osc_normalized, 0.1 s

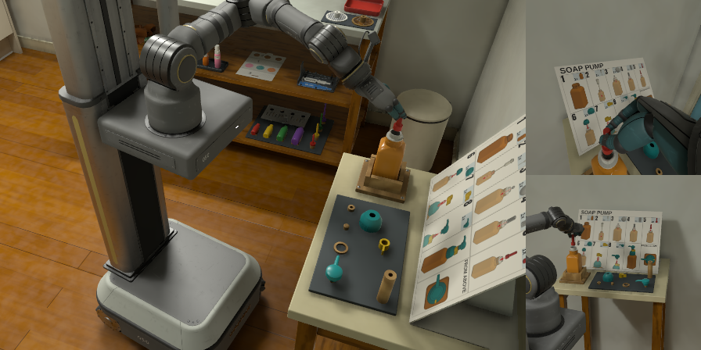R 561 145 208, 47 51 -72, 73 -68 -1, 3, tips 14 27 105, 14 47 106, 5 38 53. Base. Camera 711 -759 812, -34 65 -68, 87 49 3

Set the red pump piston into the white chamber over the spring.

[-0.002, -0.003, -0.012, 0.003, 0.005, 0.000, 1.00, 0.000, 0.000, 0.000, 0.000, 0.000, 0.000, 0.000, 0.000, 0.000, 0.000, 0.000, 0.000]
